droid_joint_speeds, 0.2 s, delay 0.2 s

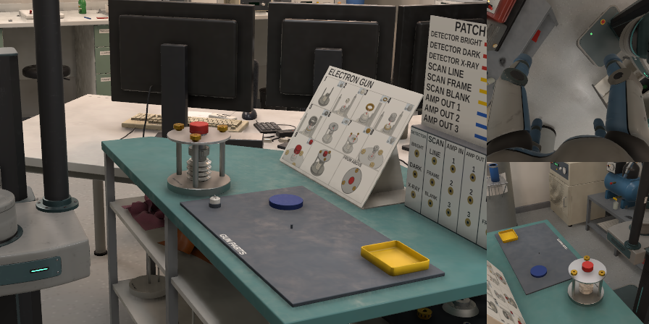R joints 44 -13 -13 103 -47 90 -73, 412 -187 255, 0 0 -100, 0 100 0, 160, tips 0 -93 158, 93 0 158, 0 93 158, -93 0 158. Torso joints 586. Base. Camera 1525 -38 625, -89 35 -29, 36 93 2

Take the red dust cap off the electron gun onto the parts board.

[-0.01, 0.00, 0.01, 0.00, 0.00, 0.00, 0.00, 0.00, 0.000, 0.000, 0.000, 0.000, 0.000, 0.000, 0.000, 0.000, 0.000, 0.000, 0.000, 0.000, 0.000, 0.030, 0.001, 0.46]
